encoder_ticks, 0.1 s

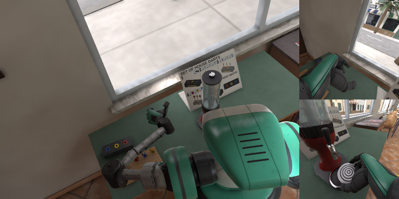R joints -8 18 -36 92 -42 -53 129, 416 -124 847, 50 34 -79, 57 -82 1, 48, tips 15 6 125, 15 94 126, 6 45 63, -10 43 56, -22 41 51. L joints 39 62 -63 127 2 -79 149, 497 226 1125, 69 -32 -65, -43 -90 0, 31, tips 15 -15 124, 15 -78 125, 6 -44 74, -10 -40 66, -21 -39 59. Torso joints 460. Base. Camera -353 234 2325, 61 1 -79, -17 -97 -15
1961,2248,1634,3099,1570,1448,3513,48,15,6,125,15,94,126,6,45,63,-10,43,56,-22,41,51,2487,2754,1336,3487,2068,1149,3745,31,15,-15,124,15,-78,125,6,-44,74,-10,-40,66,-21,-39,59,460,0,0,2048

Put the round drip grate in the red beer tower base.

2014,2201,1626,3034,1580,1438,3484,33,16,27,123,17,73,127,6,45,63,-10,43,56,-21,41,51,2487,2755,1336,3489,2068,1148,3746,31,15,-15,125,15,-78,126,6,-44,74,-10,-40,65,-21,-39,60,460,0,0,2048
